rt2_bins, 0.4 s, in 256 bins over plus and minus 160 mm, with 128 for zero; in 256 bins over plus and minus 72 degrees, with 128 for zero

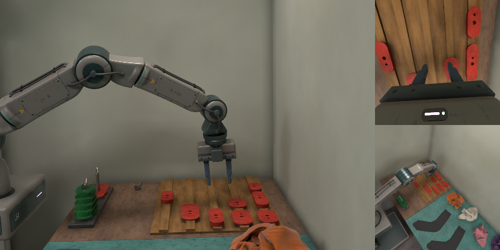R 726 102 81, 7 16 -98, 100 -2 7, 50. Base. Camera 648 -1321 478, -1 99 -16, 100 0 -3

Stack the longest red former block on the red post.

0 177 113 111 129 127 128 138 128 128 128
